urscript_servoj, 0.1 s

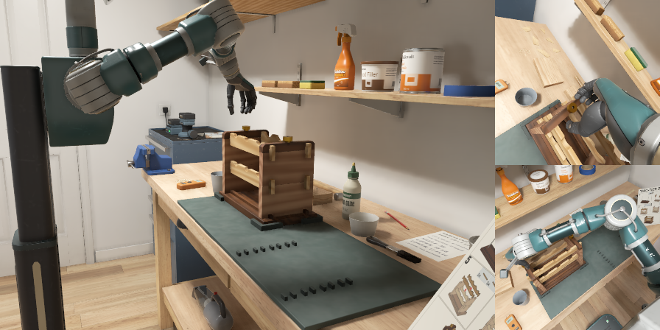R joints 118 4 -108 83 90 -54 56, 570 190 336, 0 1 -100, 88 47 0, 50, tips 15 14 124, 21 79 126, 4 79 126, -13 80 122, -27 82 109. Torso joints 806. Base. Camera -15 -1171 448, 41 89 -21, 91 -42 1
servoj([2.0657, 0.0635, -1.8927, 1.4408, 1.5784, -0.9447, 0.9766])
rq_move(121)
set_thumb([0.015, 0.014, 0.124])
set_index([0.021, 0.079, 0.126])
set_middle([0.004, 0.079, 0.126])
set_ring([-0.013, 0.080, 0.122])
set_little([-0.027, 0.082, 0.109])
set_torso([0.806])
set_base([0.000, 0.000, 0.0000])

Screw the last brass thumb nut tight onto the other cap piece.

servoj([2.1495, 0.0873, -1.8489, 1.5300, 1.6216, -1.0011, 1.0263])
set_thumb([0.015, 0.013, 0.124])
set_index([0.022, 0.079, 0.126])
set_base([0.000, 0.000, -0.0002])
